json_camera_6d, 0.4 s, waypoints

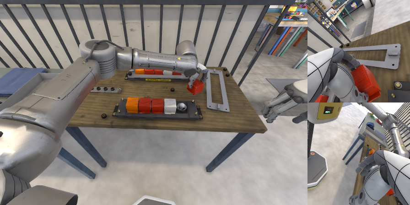R 380 47 364, 0 69 72, -98 -13 12, 59, tips 12 13 134, 26 88 135, 7 88 135, -11 44 71. L 241 -102 704, 1 68 73, -86 38 -33, 57, tips 12 -13 134, 26 -85 135, 7 -86 135, -11 -46 61. Base. Head 11 46. Camera 1408, 0 -69 -72
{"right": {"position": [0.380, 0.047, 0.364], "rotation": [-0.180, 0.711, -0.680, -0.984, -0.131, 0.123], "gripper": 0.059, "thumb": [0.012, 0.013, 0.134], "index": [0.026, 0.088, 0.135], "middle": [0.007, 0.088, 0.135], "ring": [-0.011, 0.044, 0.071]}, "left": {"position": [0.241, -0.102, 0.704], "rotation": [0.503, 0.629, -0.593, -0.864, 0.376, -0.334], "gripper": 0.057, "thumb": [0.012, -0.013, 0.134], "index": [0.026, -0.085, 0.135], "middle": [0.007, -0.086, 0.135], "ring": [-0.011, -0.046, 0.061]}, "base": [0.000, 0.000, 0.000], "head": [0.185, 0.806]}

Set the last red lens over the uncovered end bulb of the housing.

{"right": {"position": [0.380, 0.047, 0.364], "rotation": [-0.180, 0.711, -0.680, -0.984, -0.129, 0.125], "gripper": 0.059, "thumb": [0.012, 0.012, 0.134], "index": [0.026, 0.088, 0.135], "middle": [0.007, 0.088, 0.135], "ring": [-0.011, 0.043, 0.071]}, "left": {"position": [0.216, -0.088, 0.670], "rotation": [0.738, 0.507, -0.446, -0.675, 0.564, -0.476], "gripper": 0.042, "thumb": [0.013, -0.032, 0.132], "index": [0.025, -0.077, 0.134], "middle": [0.007, -0.076, 0.133], "ring": [-0.011, -0.047, 0.060]}, "base": [0.000, 0.000, 0.000], "head": [0.185, 0.806]}
